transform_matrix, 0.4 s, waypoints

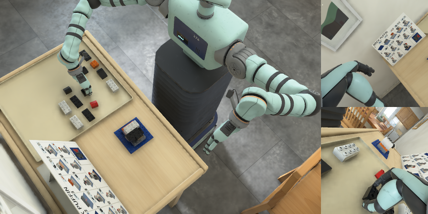R 493 -233 872, 0 0 -100, 15 99 0, 19, tips 13 17 104, 13 60 106, 5 36 62. L 399 395 1253, 0 0 -100, -100 0 0, 81, tips 13 10 103, 18 -89 104, 3 -90 105. Base. Camera 876 514 2324, -36 -28 -89, -72 69 7
right matrix: -0.989 0.151 -0.001 0.493 0.151 0.989 0.000 -0.233 0.001 0.000 -1.000 0.872; gripper: 0.019; thumb: 0.013 0.017 0.104; index: 0.013 0.060 0.106; middle: 0.005 0.036 0.062
left matrix: -0.001 -1.000 0.000 0.399 -1.000 0.001 -0.002 0.395 0.002 0.000 -1.000 1.253; gripper: 0.081; thumb: 0.013 0.010 0.103; index: 0.018 -0.089 0.104; middle: 0.003 -0.090 0.105
base: 0.000 0.000 0.000

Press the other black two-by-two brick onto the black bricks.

right gripper: 0.003; thumb: 0.014 0.023 0.104; index: 0.014 0.051 0.104; middle: 0.005 0.036 0.061
left matrix: -0.001 -1.000 0.001 0.399 -1.000 0.001 -0.003 0.394 0.003 -0.001 -1.000 1.253
